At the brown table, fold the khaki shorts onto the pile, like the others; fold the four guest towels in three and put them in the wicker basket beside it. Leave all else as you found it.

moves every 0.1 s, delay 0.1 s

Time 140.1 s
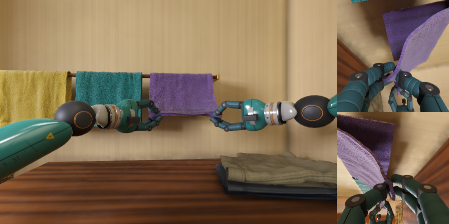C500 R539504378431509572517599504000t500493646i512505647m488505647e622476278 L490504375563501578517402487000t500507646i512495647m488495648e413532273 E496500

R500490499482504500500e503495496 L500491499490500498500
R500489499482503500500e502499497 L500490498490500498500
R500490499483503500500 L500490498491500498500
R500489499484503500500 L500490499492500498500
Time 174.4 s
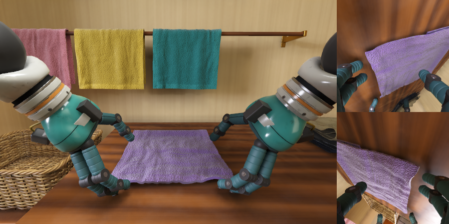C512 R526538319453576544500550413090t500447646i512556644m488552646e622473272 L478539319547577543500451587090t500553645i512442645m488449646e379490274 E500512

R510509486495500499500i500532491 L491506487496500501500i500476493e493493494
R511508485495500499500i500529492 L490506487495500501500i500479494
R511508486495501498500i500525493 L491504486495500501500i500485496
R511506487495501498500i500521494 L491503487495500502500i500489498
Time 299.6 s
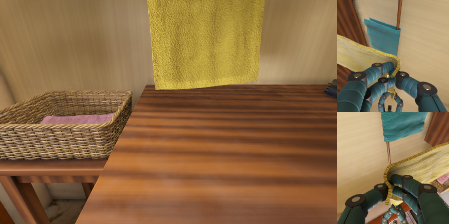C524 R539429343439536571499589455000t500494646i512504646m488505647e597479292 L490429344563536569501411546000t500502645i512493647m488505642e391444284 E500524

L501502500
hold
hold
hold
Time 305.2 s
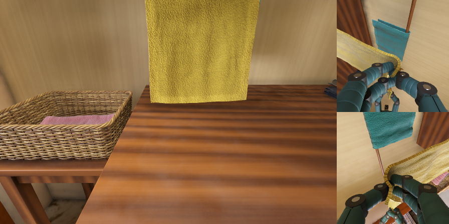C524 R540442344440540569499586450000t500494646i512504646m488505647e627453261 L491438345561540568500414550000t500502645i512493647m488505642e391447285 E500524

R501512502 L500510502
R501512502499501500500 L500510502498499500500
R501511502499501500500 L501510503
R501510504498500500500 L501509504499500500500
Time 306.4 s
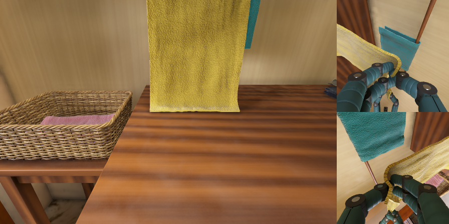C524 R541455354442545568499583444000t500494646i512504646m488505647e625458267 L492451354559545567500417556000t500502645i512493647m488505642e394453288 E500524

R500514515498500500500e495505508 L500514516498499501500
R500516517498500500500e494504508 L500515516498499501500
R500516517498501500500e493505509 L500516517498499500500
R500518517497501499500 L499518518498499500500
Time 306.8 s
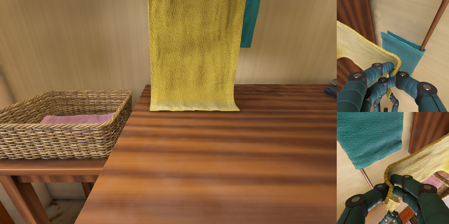C524 R541461360442547567499581442000t500494646i512504646m488505647e623461270 L492457361558548566501419559000t500502645i512493647m488505642e396454290 E500524

R500521518497501499500 L499521519497500500500
R500517519498501500500 L500517518497500500500
R501518518497501500500 L500518518497499501500
R501517517 L501517517498499501500m500509495
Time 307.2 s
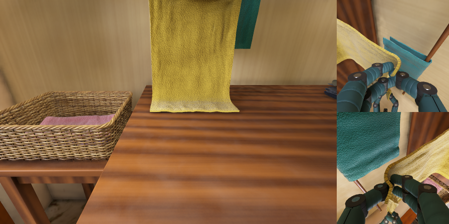C524 R541470368443550565499579438000t500494646i512504646m488505647e619465275 L492465369558551564500421562000t500502645i512493647m488505642e399458292 E500524

R500517516498500499500 L500517517498499500500
R500517515497500499500 L500516516498500500500
R500515514498501500500 L499515514498500500500
R500513513498501500500 L500513513498499500500
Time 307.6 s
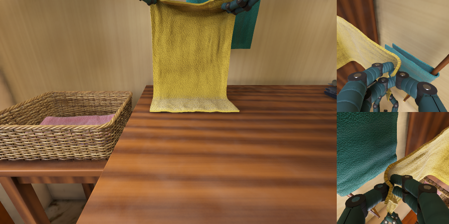C524 R541477375444553563500576435000t500494646i512504646m488505647e615468279 L492473376557553563501424565000t500502645i512493647m488505642e403462295 E500524

R500512511 L500512511
R500509509 L500509509499500501500
R500508507499501500500 L499507507499500501500
R501504504 L500503504
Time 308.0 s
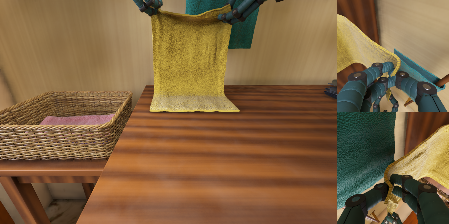C524 R541483380444554563499575434000t500494646i512504646m488505647e612471282 L492478381556555561501425566000t500502645i512493647m488505642e406464296 E500524

hold
hold
hold
L500500500
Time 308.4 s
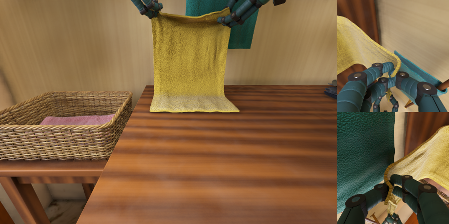C524 R541484381445555563498575433000t500494646i512504646m488505647e611471283 L492479382556555561501425567000t500502645i512493647m488505642e406464297 E500524

hold
hold
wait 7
L500501499
R500503496499500499500 L500504495499500500500
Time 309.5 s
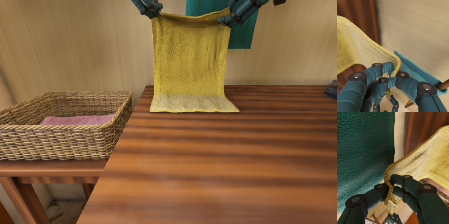C524 R541484381445555563498575433000t500494646i512504646m488505647e611471283 L492479382556555561501425567000t500502645i512493647m488505642e406464297 E500524

R500506492 L500507491498500500500
R500509489498500500500 L500509488498500500500
R501511487498500500500 L501512486498500500500
R501513485497500500500 L501514483497499500500
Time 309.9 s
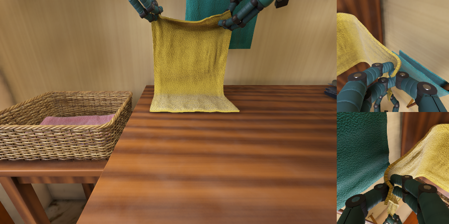C524 R541487378445557562499573432000t500494646i512504646m488505647e613471281 L492483378556557560501427568000t500502645i512493647m488505642e405465296 E500524

R501514484497500500500 L501514482497499500500
R501515482497500499500 L501516480497500500500
R501516481497500499500 L501517479497500501500
R501517480497500500500 L502517478497500501500
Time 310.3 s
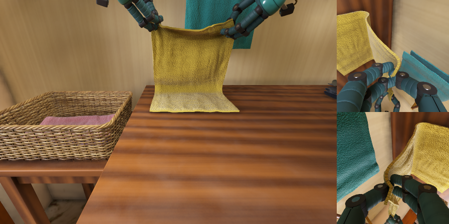C524 R542493370446559559499570429000t500494646i512504646m488505647e617472277 L493489370556559558500430571000t500501645i512493647m488505642e401468294 E500524

R501517480496500500500 L502518478496500500500
R501517480496500499500 L501519477496500500500
R500518479496500499500 L501519477496500501500e492503495
R500518479497501500500 L502518477497500501500e493503496
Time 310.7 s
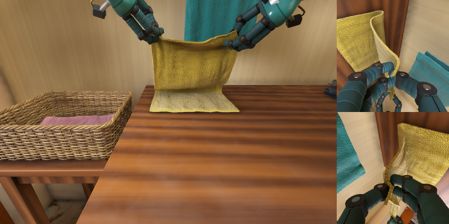C524 R542501361446563556500567425000t500494646i512504646m488505647e621473272 L493497360555563555501434575000t500501645i512493647m488505642e397471291 E500524

R501518480497501500500e509498489 L502518478497500500500e493506496
R501516481497500499500 L501518479497500500500e494507495
R501515481497500499500 L501517480497500501500
R500516482497500500500 L501517481497499501500
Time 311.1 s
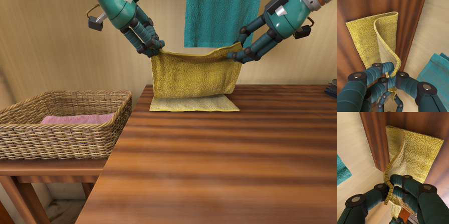C524 R542508353447565554499564423000t500494646i512504646m488505647e625473268 L494504350554565553501437577000t500501644i512493647m488505642e394472290 E500524

R500517482497500500500 L501518481497499501500
R501516483497500499500 L501517481497500501500
R500516482497501499500 L500517481497500501500
R500516482497501499500 L500519481497499501500
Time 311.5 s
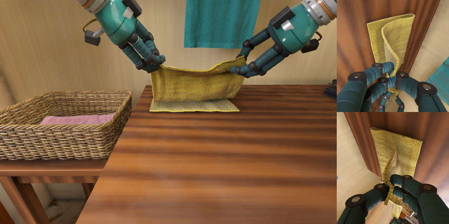C524 R542515345448568552499560420000t500494646i512504646m488505647e627473264 L494512342553568550501440580000t500501644i512493647m488504642e393476288 E500524

R500517481497500499500 L500519481497499501500
R500517481497500499500 L501519481497500501500e498508497
R500517481497501499500 L501519481497500501500e499507498
R500516482497501499500 L500519481497499501500e498509497
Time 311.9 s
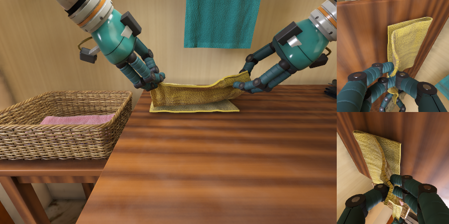C524 R542521338449571549499557418000t500494646i512504646m488505647e629474261 L494519335551571548501443582000t500501644i512493647m488504642e392480287 E500524

R500517482497500498500 L500519481497499501500e499511497
R500516483498500498500 L500518482498499501500e499510497
R500516483498501499500 L500518483498499501500
R500514484498501499500 L500516484498500501500
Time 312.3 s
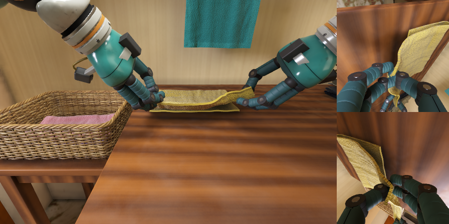C524 R542529330451573547500554416000t500494646i512504646m488505647e631475258 L494528327550573546501446584000t500501644i512493647m488504642e391484285 E500524

R500513486497501499500 L500515485497500501500
R499512488 L500513487
R499511489498500499500 L500512489498499501500
R500509490 L500510490
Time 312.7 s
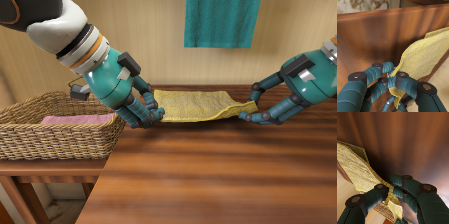C524 R542535323453576546499551414000t500494646i512504646m488505647e631477256 L494535319548575544501449586000t500501644i512493647m488504642e391489284 E500524

R501506493499500499500 L500507493
R500503496 L500504496
hold
hold
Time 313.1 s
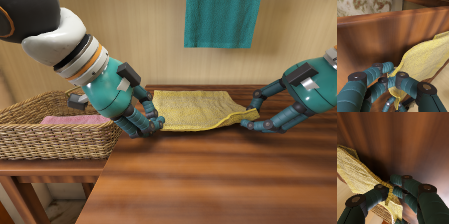C524 R542537321454577545500550413000t500494646i512504646m488505647e632478255 L494537317548576544501450587000t500501644i512493647m488504642e391491283 E500524

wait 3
Rt500519489i500488494m500486492 Lt500486490i500515492m500502498
Rt500492499i500513501m500511500 Lt500513501i500490500m500479505
Rt500467502i500539502m500538501 L500499500t500540503i500470501m500455506
Rt500460502i500545501m500544500 Lt500547503i500461501m500448505
Rt500466501i500537499m500537499 Lt500540501i500466500
Rt500478498i500532499 Lt500522498i500477499m500478498
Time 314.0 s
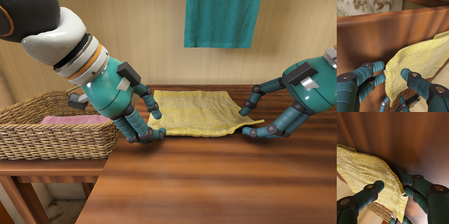C524 R542536321454576545500551414043t500469648i512524647m488533649e632478255 L494537317548576544501450586043t500531648i512473648m488471649e391491283 E500524

Rt500489498i500533498 Li500474497
Ri500534497m500508499 Lt500504499i500473497m500495499
Ri500536496m500508499 Li500471497
Ri500538496 Li500471497
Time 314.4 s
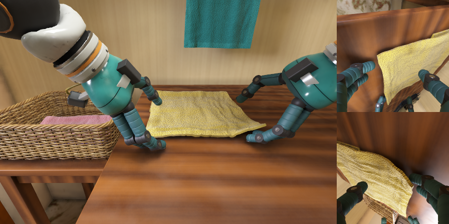C524 R542535322453576545500551414077t500448646i512535646m488549647e632478256 L494536317548576544500449586080t500552646i512462646m488450647e391491284 E500524

Ri500539495m500506499 Li500470497
Ri500540495 Li500469496
Ri500542494 Li500468496
Ri500544493 Li500467496
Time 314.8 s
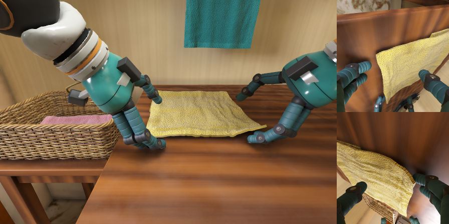C524 R542535322453576545500551414083t500447646i512540645m488554646e632478256 L494536318548576544500449586083t500553646i512457645m488449646e391490284 E500524

Ri500546492m500501501 Li500466495
Ri500547491m500498501 Li500465495
Ri500547490m500496501 Li500464494
Ri500547489 Li500463494
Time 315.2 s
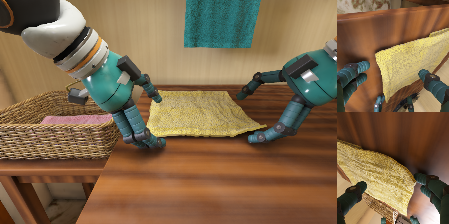C524 R542534322453576546500551414084t500447646i512542646m488555647e632477256 L494535318548576544501449586084t500553646i512455646m488449646e391490284 E500524

Ri500548489 Li500463493
Ri500548488 Li500463493
Ri500548488 Li500463493
Ri500548487
Ri500548487 Li500463492
Ri500548487
hold
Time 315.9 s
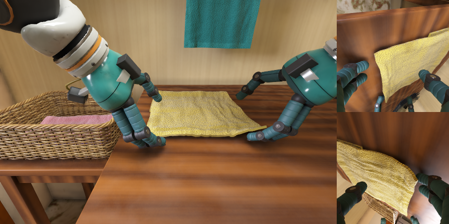C524 R542534322453576545500551414084t500447646i512545645m488552647e632477256 L494535318548576544501449586085t500553646i512452646m488449646e391490284 E500524

Ri500547487 Li500462491
hold
hold
hold
Ri500547487 Li500461490
hold
hold
Li500461490
Ri500547486
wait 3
Ri500545487
Li500461490
R501513494i500544488 L499510495
hold
R501513494 L499509495
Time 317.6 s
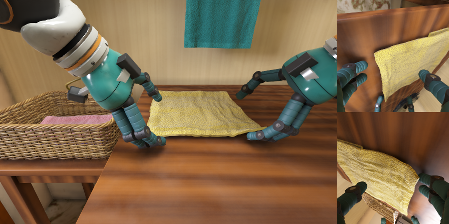C524 R542534322453576545500551414086t500447646i512548645m488552647e632477256 L494534318548576544501449586087t500553646i512450646m488449646e391489284 E500524

R501512494i500543489 L499509495
R500511494 L499509495499500501500
R501511493498501500500i500542489 L499509495
R501511492i500540489 L498508494498500501500i500466490
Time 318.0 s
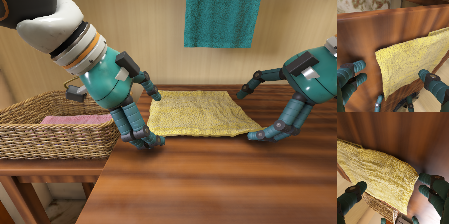C524 R542533322454576545500551414087t500447646i512550645m488552647e632477256 L493534317548576544501449586088t500553646i512447646m488449646e391489284 E500524

R504511490497501500500i500539489 L495508492497500501500
R506510487496501500500i500538490 L493507491497500501500i500470491
R509509484495501500500i500536491 L492507489496499501500i500473492
R511509482495501499500i500533491 L491506488495499501500i500478494
